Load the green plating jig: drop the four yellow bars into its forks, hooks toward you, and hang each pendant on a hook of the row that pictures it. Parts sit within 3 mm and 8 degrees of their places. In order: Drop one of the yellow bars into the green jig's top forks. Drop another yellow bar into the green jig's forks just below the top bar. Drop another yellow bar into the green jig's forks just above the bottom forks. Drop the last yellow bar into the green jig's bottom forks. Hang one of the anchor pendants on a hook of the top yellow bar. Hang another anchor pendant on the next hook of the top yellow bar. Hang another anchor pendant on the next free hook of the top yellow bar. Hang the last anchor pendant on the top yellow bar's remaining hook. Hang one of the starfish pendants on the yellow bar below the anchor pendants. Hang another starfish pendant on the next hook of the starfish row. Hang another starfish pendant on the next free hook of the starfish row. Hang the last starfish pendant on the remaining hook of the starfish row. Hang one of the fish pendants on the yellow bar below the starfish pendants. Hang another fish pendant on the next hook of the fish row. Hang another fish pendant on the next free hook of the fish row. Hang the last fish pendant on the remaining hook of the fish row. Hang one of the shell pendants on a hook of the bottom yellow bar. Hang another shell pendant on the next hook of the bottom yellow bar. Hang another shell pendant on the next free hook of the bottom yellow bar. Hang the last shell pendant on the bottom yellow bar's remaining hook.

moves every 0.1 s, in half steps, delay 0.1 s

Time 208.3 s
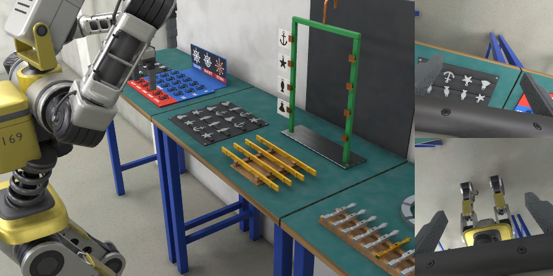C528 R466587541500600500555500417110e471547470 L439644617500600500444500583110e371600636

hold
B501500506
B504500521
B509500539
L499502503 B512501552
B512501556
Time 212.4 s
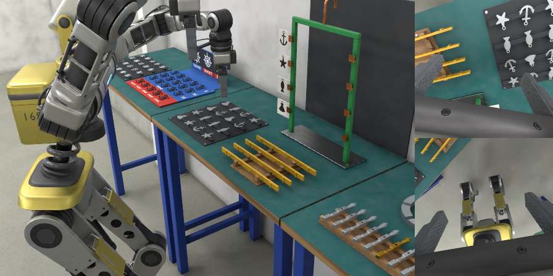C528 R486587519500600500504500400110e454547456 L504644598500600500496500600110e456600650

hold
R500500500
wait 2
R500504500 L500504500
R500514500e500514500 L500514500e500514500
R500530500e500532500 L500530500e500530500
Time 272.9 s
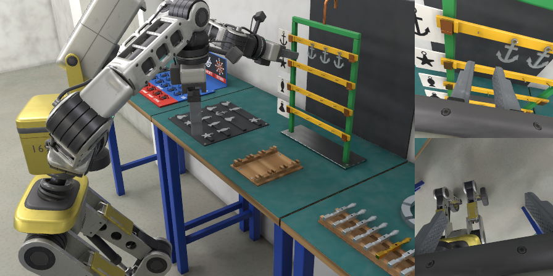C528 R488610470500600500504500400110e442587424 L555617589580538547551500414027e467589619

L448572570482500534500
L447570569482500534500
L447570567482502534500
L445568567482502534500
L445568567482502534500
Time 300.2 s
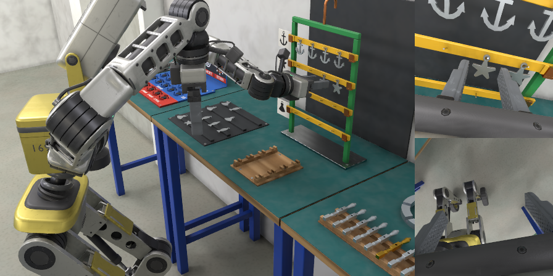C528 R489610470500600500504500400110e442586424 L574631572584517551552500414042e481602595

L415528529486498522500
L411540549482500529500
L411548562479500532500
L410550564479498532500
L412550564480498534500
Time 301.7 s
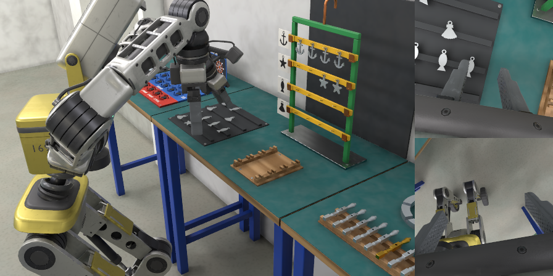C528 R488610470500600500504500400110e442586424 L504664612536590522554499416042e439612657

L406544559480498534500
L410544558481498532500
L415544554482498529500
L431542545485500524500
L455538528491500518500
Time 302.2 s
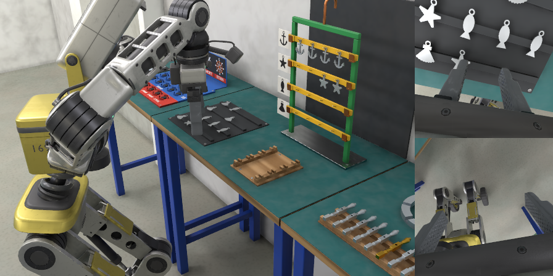C528 R488610470500600500504500400110e442586424 L479676628508600505556499417045e415630664

L477528514497500510500
L494514506
L499504503
hold
hold
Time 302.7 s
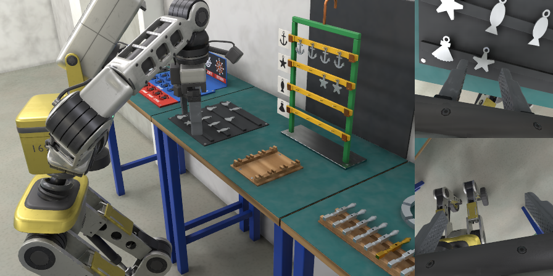C528 R488610470500600500504500400110e442586424 L473682632500600500555500417045e409634664

L503512501
L503522503
L503526503
L501522502
L500520500
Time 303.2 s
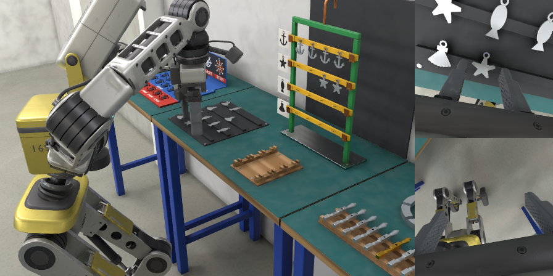C528 R488610470500600500504500400110e442586424 L473686632500600500555500417045e409634664

L500516500
L500510500
L500504500
hold
L500500500498500501483
hold
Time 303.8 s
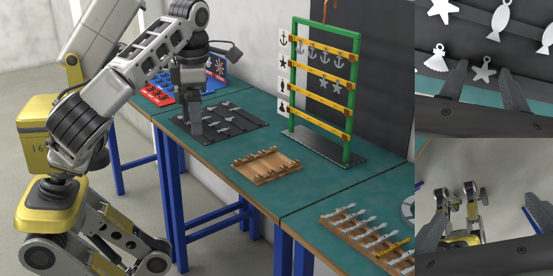C528 R488610470500600500504500400110e442586424 L473689632500600500555500417045e409634664

hold
hold
L502496499
L504476499502500499500
L509452495503500497500
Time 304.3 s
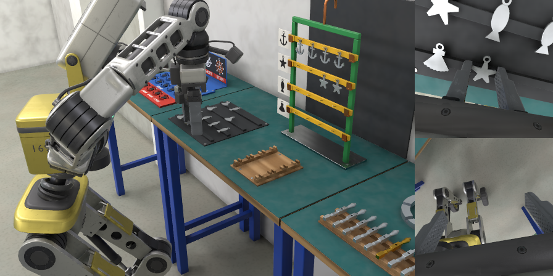C528 R488610470500600500504500400110e442586424 L474688632500600500555500417034e409634664

L530436481507500489500
L556430466513500481500
L578436455517500475500
L588446447518502471500e582436487
L593450445519502468500
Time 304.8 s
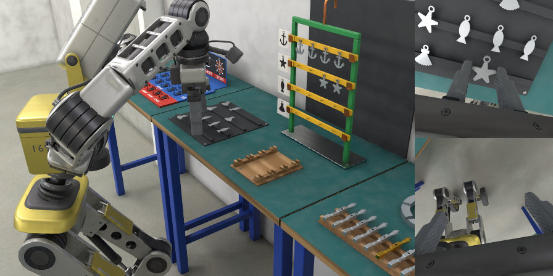C528 R488610470500600500504500400110e442586424 L487672625515598510555500417034e420626664

L593448445519500468500
L591448446519502468500
L590448446519502468500
L591446446519502468500
L591446444519502468500e574450437
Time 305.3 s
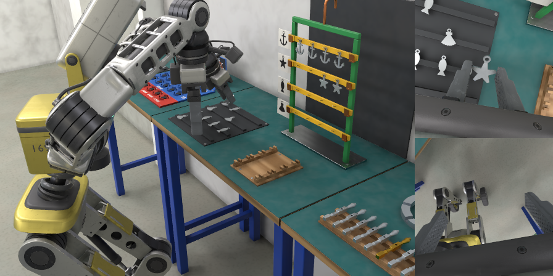C528 R488610470500600500504500400110e442586424 L511658610542587527554500416034e443610655

L591446444519502468500e566452433
L590444446519500468500
L590444446519500468500
L589444444521502470500
L589442444521502470500
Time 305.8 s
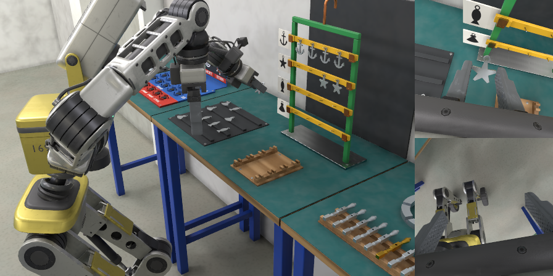C528 R488610470500600500504500400110e442586424 L536643595564565540554499416034e461599636

L587444445519502468500
L586448450517502469500
L582454455518502473500e533494423
L567470473514500480500
L549486490508500487500
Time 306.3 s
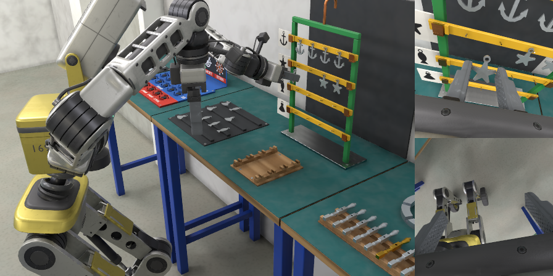C528 R489610470500600500504500400110e442586424 L559629581579539548552500415034e474595614

L527498504
hold
hold
L500500500
hold
hold
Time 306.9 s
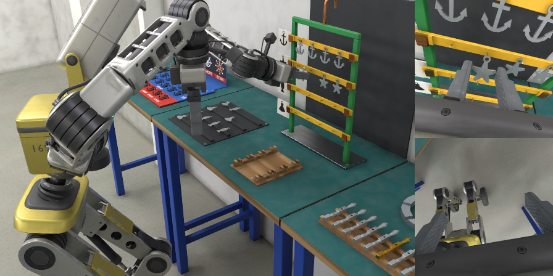C528 R488610470500600500504500400110e442586424 L563628581580535549552500415034e476597610

L508504504
L518508509502502499500
L520510510
L516508509
L513506508503500495500
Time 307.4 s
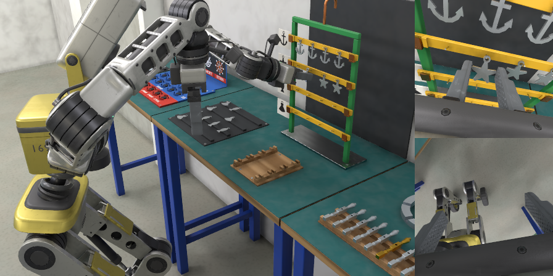C528 R489610470500600500504500400110e442586424 L567630582580534549552500414034e477598610

L511506507505500490500
L511506507508500487500
L508504506509500484500
L508504504509500484500
L505504503509500489500
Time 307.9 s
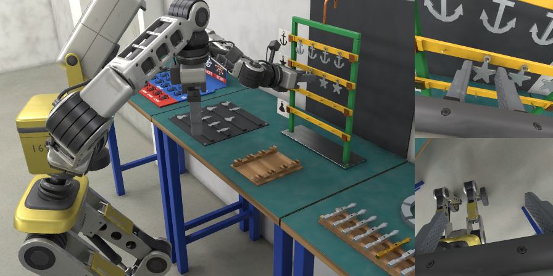C528 R488610470500600500504500400110e442586424 L569631584583522550552500414034e478600610

L503502501504500494500
hold
hold
L500500500500500500510
L500500500500500500508
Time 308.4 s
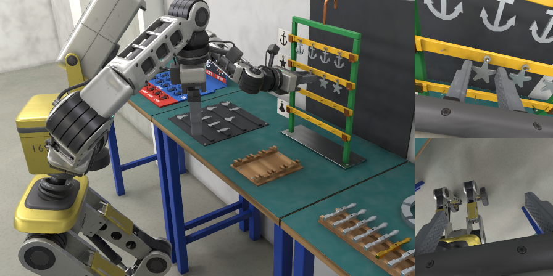C528 R488610470500600500504500400110e442586424 L570632585584517551552500414039e478601609

L497500499
L482496491
L463494485499500503500
L440506497495502510500e481476525
L425520521491502518500
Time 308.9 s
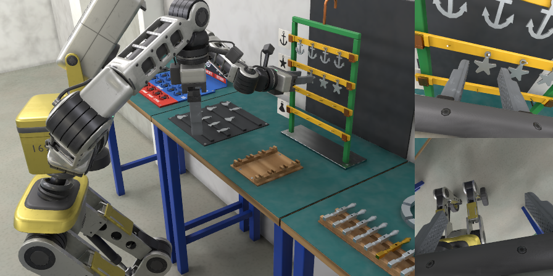C528 R489610470500600500504500400110e442586424 L565631582584519550551500414042e478600610

L421536548488502527500
L425546566486504534500
L425550572482506536500
L424550574482504536500
L423548573484504535500
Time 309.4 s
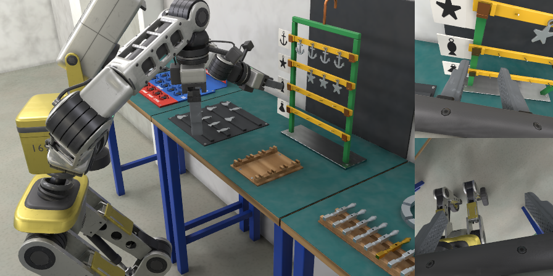C528 R489610470500600500504500400110e442586424 L544642597577547543547503412042e466598630

L423548571485504537500
L423548571483504537500e421528573
L423548571482504536500e416534569
L423548571484506535500
L423546571484506535500
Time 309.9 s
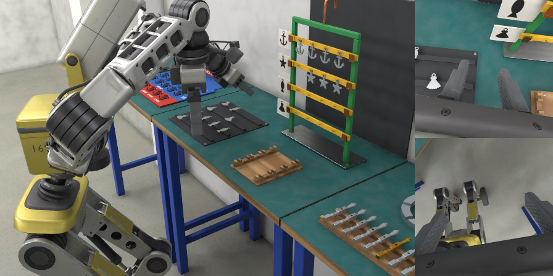C528 R488610470500600500504500400110e442587424 L523654616559575530542504409042e446605652

L423546571484504535500
L421546571485504537500
L420544569485504537500
L420544569484504535503
L420542569484506535500
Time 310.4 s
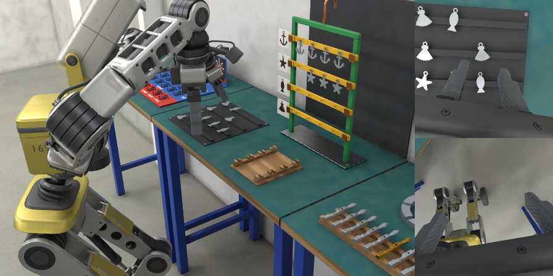C528 R488610470500600500504500400110e442586424 L502667635532593515537503407042e424621663

L421542571484506535500
L424544568486504534500
L429544560488504532500
L451540542493504522500
L472534524496502512500
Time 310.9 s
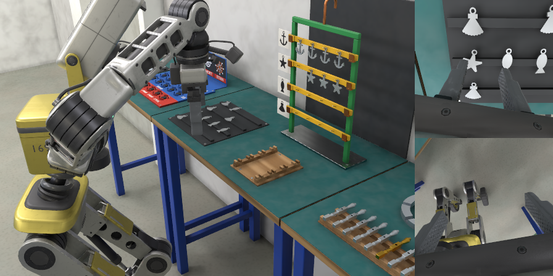C528 R488610470500600500504500400110e442586424 L482678652504600501532500405045e410633664

L487520513
L497506503501500502500
L500500500
hold
L500502500
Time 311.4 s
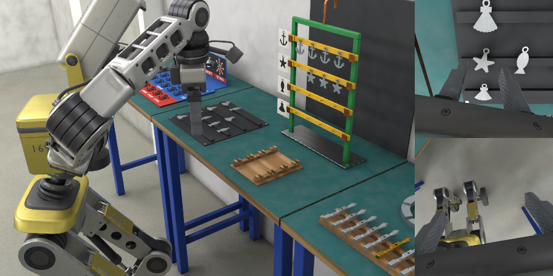C528 R488610470500600500504500400110e442586424 L479682654500600500531500405045e408635664

L502512499
L503524501
L501526502
L501522502
L500520500
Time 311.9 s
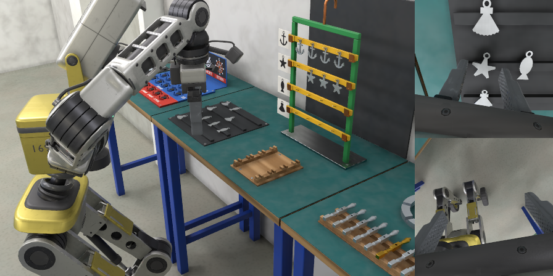C528 R488610470500600500504500400110e442586424 L479686654500600500531500405045e408635664

L500516500
L500510500
hold
L500502500501500502483
hold
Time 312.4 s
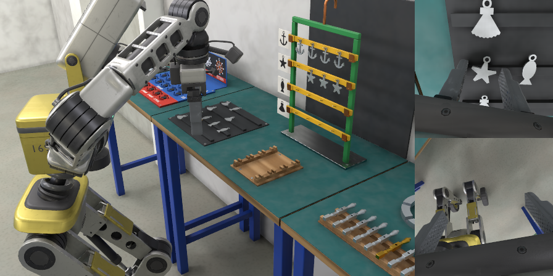C528 R488610470500600500504500400110e442586424 L480689654500600500531500405045e408635664

L500502500500500500500
hold
L500498500
L502478499
L507454496501500497500
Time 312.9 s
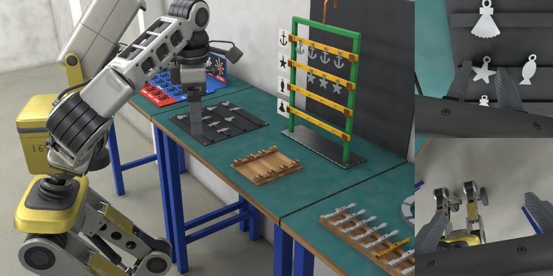C528 R489610470500600500504500400110e442586424 L480688654500600500531500405034e408635664

L526436478504498488500
L548430461510496480500
L565434444514494474500
L576444436515494470500
L579450433514494466500
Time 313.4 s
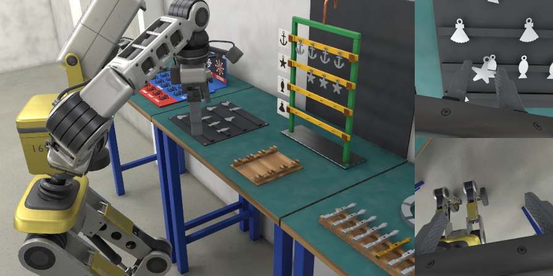C528 R488610470500600500504500400110e442586424 L491672645516598509535503406034e414630664

L579450433514496466500
L579448433514496466500
L579446435514494466500
L577446436516494465500
L577446434516494465500e574444462
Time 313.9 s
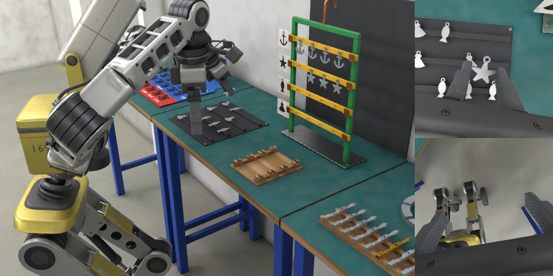C528 R488610470500600500504500400110e442586424 L512658627544587523540504409034e431618661

L577446434514494466500
L577444436514494468500
L577444434516494467500
L575444434516494465500
L574444433516494465500
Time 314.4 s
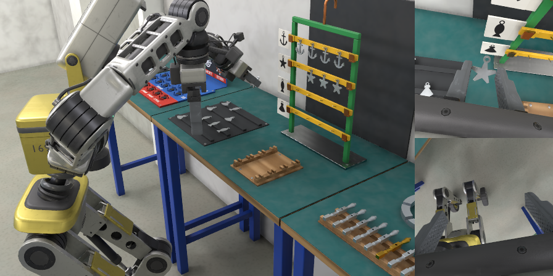C528 R489610470500600500504500400110e442586424 L533643609566565538547504412034e451605648

L575444434516496465500e562468422
L574446437514496468500
L569452447513496470500
L558470466510496480500
L544488485506498487500
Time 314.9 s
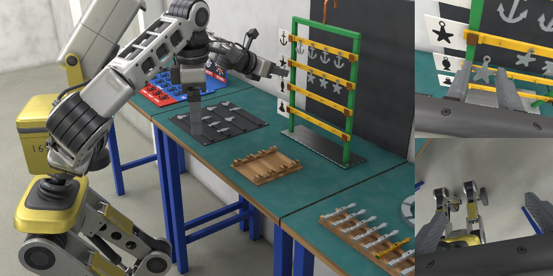C528 R488610470500600500504500400110e442586424 L552630593579538548552501414034e468598628

L524498496
L506500500501500497500
hold
hold
L509502508
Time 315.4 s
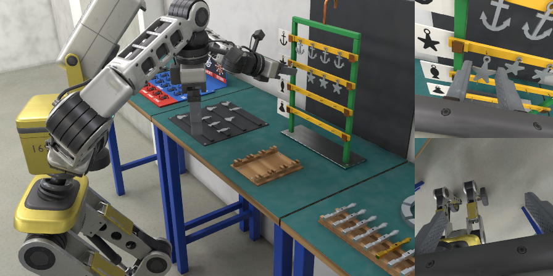C528 R488610470500600500504500400110e442586424 L556629592580534549552500415034e471599623

L517504511500502500500
L519508513
L516508509
L513506508503500495500
L511506507505500490500
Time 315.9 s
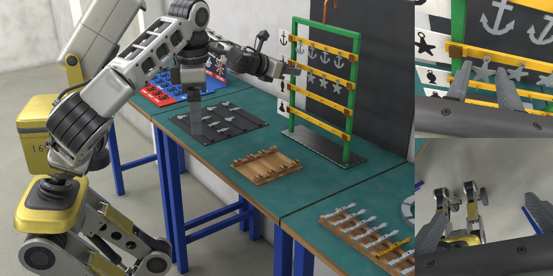C528 R488610470500600500504500400110e442587424 L560630595581534549552500414034e471600624

L510506505508500485500
L510506503509500484500
L508504504510500486500
L506502504507500489500
L503500501504500492500
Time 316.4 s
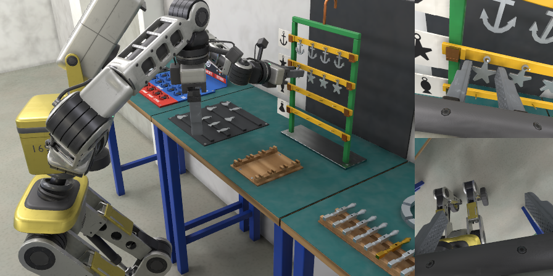C528 R489610470500600500504500400110e442587424 L563632596584520551552500414034e473602623

L500500500501500497500
hold
hold
L500500500500500500510
L500500500500500500508
hold
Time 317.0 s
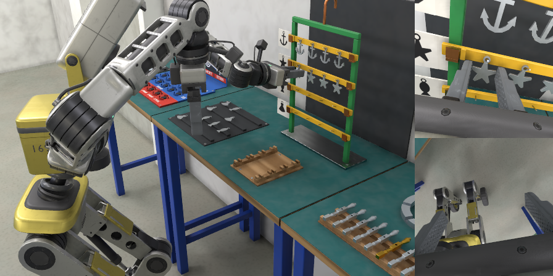C528 R488610470500600500504500400110e442587424 L563631596584517551551500414042e473603623

hold
L490498495
L474496486
L456500483497500505500e491482503
L443512488492500515500
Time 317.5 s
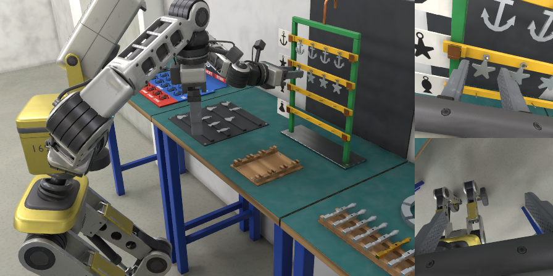C528 R489610470500600500504500400110e442587424 L560631595584518551552500414042e473602623

L441528501487500523497
L448542514482500529500
L453548522482500534500
L455548522482502534500
L455548522482502534500
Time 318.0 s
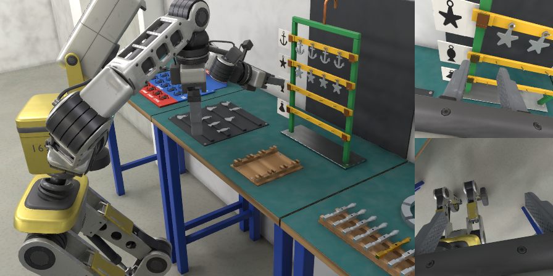C528 R489610470500600500504500400110e442586424 L545640596577544546551501414039e466602633

L453548522480502534500
L453548522480500534496
L453546522481500532500
L451546523481502532496
L451546523482502534500
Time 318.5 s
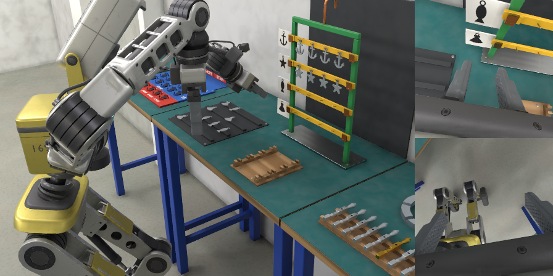C528 R489610470500600500504500400110e442586424 L532653602560573535549501413033e458607644

L450546521482500534500
L450546521482500534500e472512524
L450544521482502534497e470514525
L450542521482502534500
L450542521482500534500
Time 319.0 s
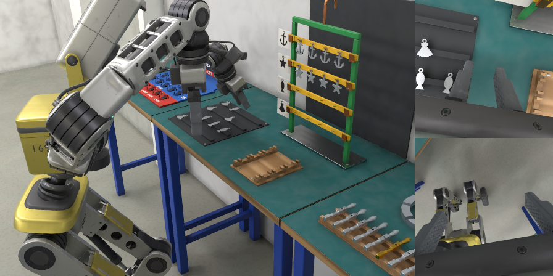C528 R488610470500600500504500400110e442587424 L518665608534592519548501412030e450612651

L450542521482500534500
L450542519481502532497
L451544519483502531500
L459544516486500526500
L474540511491500518500
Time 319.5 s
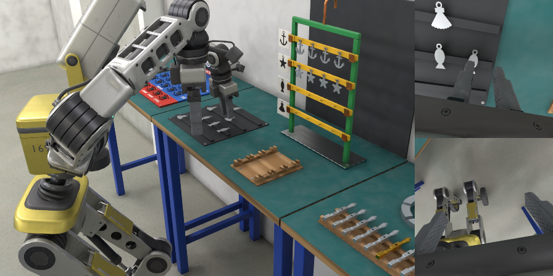C528 R488610470500600500504500400110e442587424 L506675613508600504547500412027e445617655

L487528506496500508500
L494514502499500503500
hold
hold
hold
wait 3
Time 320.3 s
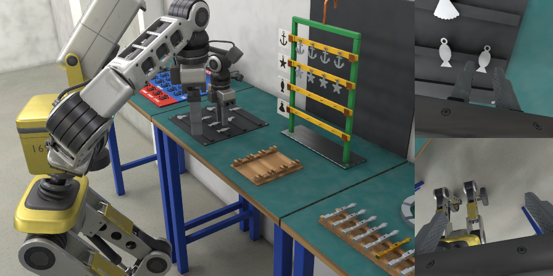C528 R488610470500600500504500400110e442587424 L503682614500600500547500412027e444620656

hold
L502512499
L502524499
L501528502
L501524502
L500520500
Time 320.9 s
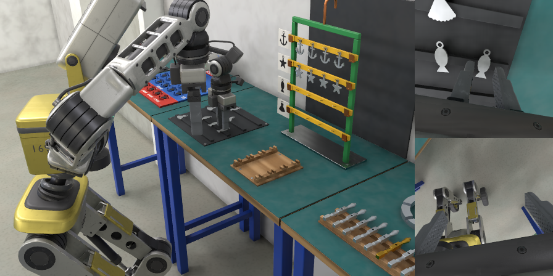C528 R488610470500600500504500400110e442587424 L503686614500600500547500412027e445621656

L500518500e502500499
L500510500e505496496
hold
hold
L500502500
L500502500500500500484
